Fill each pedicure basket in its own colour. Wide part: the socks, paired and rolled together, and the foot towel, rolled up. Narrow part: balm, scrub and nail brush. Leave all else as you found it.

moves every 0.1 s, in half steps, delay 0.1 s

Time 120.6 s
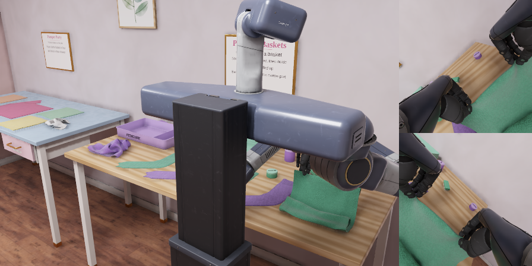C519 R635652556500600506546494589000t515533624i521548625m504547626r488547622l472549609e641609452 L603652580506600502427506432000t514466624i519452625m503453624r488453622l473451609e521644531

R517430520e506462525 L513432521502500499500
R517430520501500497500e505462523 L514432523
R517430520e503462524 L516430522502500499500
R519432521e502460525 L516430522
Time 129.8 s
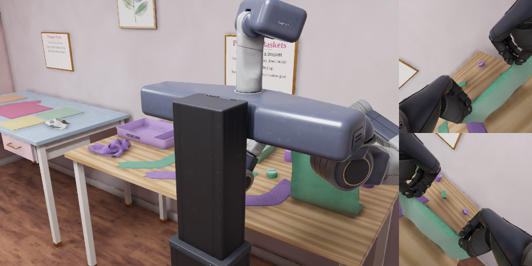C519 R628626546502600508546492588000t515533624i521548625m504547626r488547622l472549609e646596448 L595625570507600504427508432000t514466624i519451625m503453624r488453622l473451609e528638536

R470542457496500501500 L466542458499500503500
R470542459 L466544458497500503500
R470544459e495524472 L466544460
R470546459498500501500e495524470 L467546462
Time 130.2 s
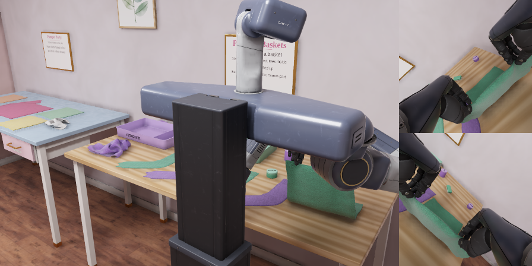C519 R620636536501600507546494588000t515533624i521548625m504547626r488547622l472549609e645602442 L588636560506600502427505432000t514466624i519451625m503453624r488453622l473451609e520645528

R471548461497500503500e491528473 L468546464499500503500
R471548463e490530474 L470548465
R472550465e489530472 L470548465498500501500
R474550464496500501500 L470550465496500501500
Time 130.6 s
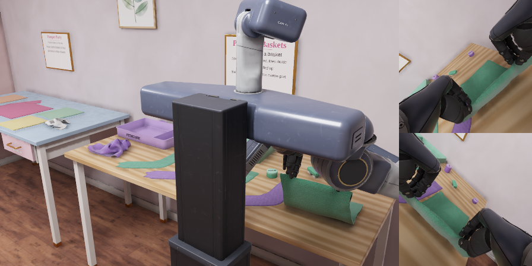C519 R614646528500600505546495589000t515533624i521548625m504547626r488547622l472549609e644608436 L582646552505600501427504432000t514466624i519451625m503453624r488453622l473451609e511651519

R471550463 L470550465
R471548463 L470548465499500503500
R471548463498500501500 L470548465499500503500
R471550463 L469548464
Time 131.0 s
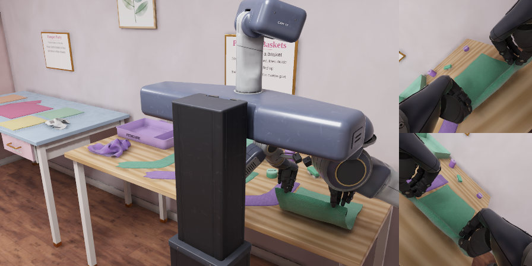C519 R608656520499600504546497589000t515533624i521548625m504546626r488547622l472549609e641615430 L576656544504600499427502432000t514466624i519451625m503453624r488453622l473451609e500655509

R471550463497500503500e485518471 L468550464499500503500
R471546463 L468548464
R471544461 L467544462498500501500
R468542458 L466540460
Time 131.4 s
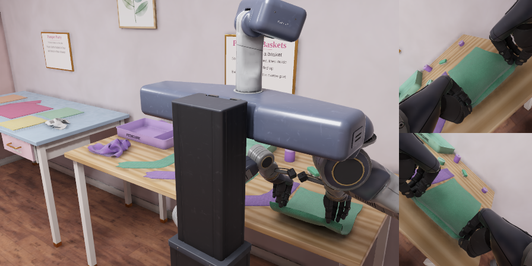C519 R603667513497600503546499589000t515533624i521548625m504546625r488547622l472549609e637619423 L570666537503600498427501432000t514466624i519451625m503453624r488453622l473451609e487654498

R471534461 L469534462
R475526466 L473526467
R479518473 L477518474
R486512481 L482514483
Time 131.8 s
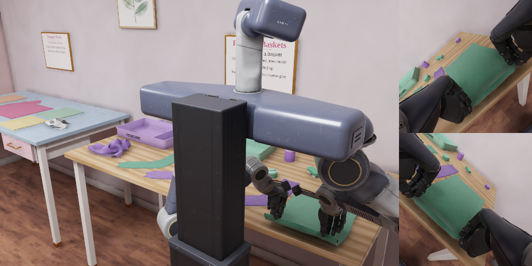C519 R597673505498600503546499589000t515533624i521548625m504546625r488547622l472549609e633623417 L564672529503600498427500432000t514466624i519451625m503453624r488453622l473451609e476651488

R493508490 L489508491
hold
hold
hold
hold
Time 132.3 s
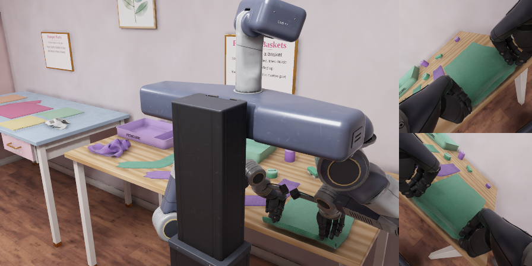C519 R596675503497600502546499589000t515533624i521548625m504546625r488547622l472549609e633623415 L563674527503600497427500432000t514466624i519451625m503453624r488453622l473451609e473650486

R501498502496498501500 L501498502499502503500
R504496505494498502500 L504496507495502506500
R510494512493500504500 L509496514494500506500
R511490515490500507500 L512494519492500507500
